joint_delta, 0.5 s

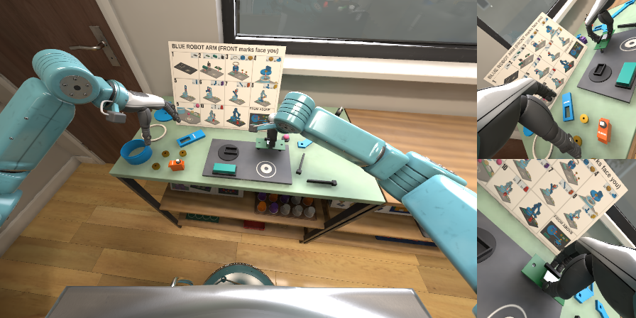R joints 69 28 -63 106 29 -93 67, 565 -113 860, 0 0 -100, 100 -10 0, 31, tips 16 21 124, 21 67 126, 4 67 125. L joints 60 49 -34 114 63 -84 15, 531 230 941, -1 0 -100, -86 50 1, 96, tips 15 12 123, 21 -106 124, 4 -106 125. Torso joints 229. Base. Camera 175 0 1274, 59 0 -80, 1 -100 0

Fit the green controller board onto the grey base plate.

R490500495494490512501486t502519495i499487497m500493498
